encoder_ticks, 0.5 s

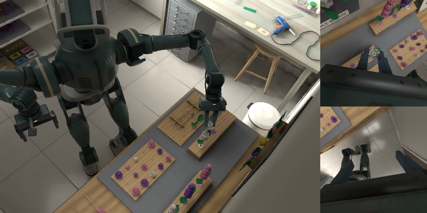R joints -2 122 30 117 -49 97 -141, 313 -314 385, 0 0 -100, 0 -100 0, 110. L joints 107 68 -98 94 -81 66 -3, 551 349 272, 46 -25 -85, -47 -88 0, 24. Torso joints 378. Base. Camera 980 -279 1369, -46 35 -82, 51 85 8
2031,3434,2390,3379,1491,3150,440,110,3269,2826,928,3115,1121,2794,2015,24,378,0,0,2048

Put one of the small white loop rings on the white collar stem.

2031,3434,2390,3378,1491,3150,440,110,3196,2841,909,3139,1083,2707,2018,20,378,0,0,2048
